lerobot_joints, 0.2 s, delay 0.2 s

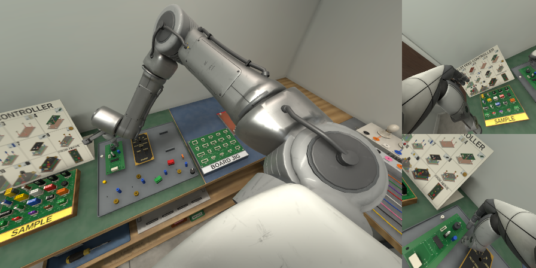R joints 101 30 -126 99 40 -43 120, 700 -8 99, 2 1 -100, 99 10 2, 10, tips 15 32 134, 17 69 135, 7 47 81, -10 44 71. L joints 52 74 -16 126 73 -100 54, 580 346 417, 0 0 -100, -100 0 0, 104, tips 9 10 133, 25 -112 135, 6 -113 135, -11 -113 131. Torso joints 820. Base. Head -39 48. Camera 118 -48 637, 51 -42 -75, -63 -77 0
{"right_j1.pos": 100.8, "right_j2.pos": 30.1, "right_j3.pos": -126.0, "right_j4.pos": 98.9, "right_j5.pos": 40.3, "right_j6.pos": -42.6, "right_j7.pos": 119.9, "right_grip.pos": 10, "right_thumb_x.pos": 15.5, "right_thumb_y.pos": 32.0, "right_thumb_z.pos": 134.3, "right_index_x.pos": 16.6, "right_index_y.pos": 68.9, "right_index_z.pos": 135.5, "right_middle_x.pos": 7.1, "right_middle_y.pos": 47.5, "right_middle_z.pos": 80.5, "right_ring_x.pos": -10.5, "right_ring_y.pos": 43.8, "right_ring_z.pos": 71.1, "left_j1.pos": 52.2, "left_j2.pos": 73.5, "left_j3.pos": -16.1, "left_j4.pos": 126.5, "left_j5.pos": 73.5, "left_j6.pos": -99.9, "left_j7.pos": 54.0, "left_grip.pos": 100, "left_thumb_x.pos": 8.8, "left_thumb_y.pos": 9.9, "left_thumb_z.pos": 133.1, "left_index_x.pos": 24.9, "left_index_y.pos": -112.5, "left_index_z.pos": 134.8, "left_middle_x.pos": 6.5, "left_middle_y.pos": -112.6, "left_middle_z.pos": 135.3, "left_ring_x.pos": -11.4, "left_ring_y.pos": -113.3, "left_ring_z.pos": 131.3, "t1.pos": 820.2, "forward.pos": 0.0, "left.pos": 0.0, "turn_left.pos": 0.0, "pan.pos": -39.3, "tilt.pos": 48.3}

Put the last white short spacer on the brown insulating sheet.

{"right_j1.pos": 99.5, "right_j2.pos": 13.4, "right_j3.pos": -121.8, "right_j4.pos": 80.2, "right_j5.pos": 60.5, "right_j6.pos": -53.4, "right_j7.pos": 121.4, "right_grip.pos": 10, "right_thumb_x.pos": 15.1, "right_thumb_y.pos": 31.9, "right_thumb_z.pos": 134.2, "right_index_x.pos": 16.1, "right_index_y.pos": 68.5, "right_index_z.pos": 135.4, "right_middle_x.pos": 7.1, "right_middle_y.pos": 47.5, "right_middle_z.pos": 80.7, "right_ring_x.pos": -10.5, "right_ring_y.pos": 43.8, "right_ring_z.pos": 70.9, "left_j1.pos": 52.6, "left_j2.pos": 73.4, "left_j3.pos": -16.2, "left_j4.pos": 126.5, "left_j5.pos": 73.5, "left_j6.pos": -100.1, "left_j7.pos": 54.2, "left_grip.pos": 100, "left_thumb_x.pos": 8.8, "left_thumb_y.pos": 9.9, "left_thumb_z.pos": 133.1, "left_index_x.pos": 24.9, "left_index_y.pos": -112.5, "left_index_z.pos": 134.8, "left_middle_x.pos": 6.5, "left_middle_y.pos": -112.6, "left_middle_z.pos": 135.3, "left_ring_x.pos": -11.4, "left_ring_y.pos": -113.3, "left_ring_z.pos": 131.3, "t1.pos": 819.6, "forward.pos": 0.0, "left.pos": 0.0, "turn_left.pos": 0.0, "pan.pos": -39.2, "tilt.pos": 48.3}
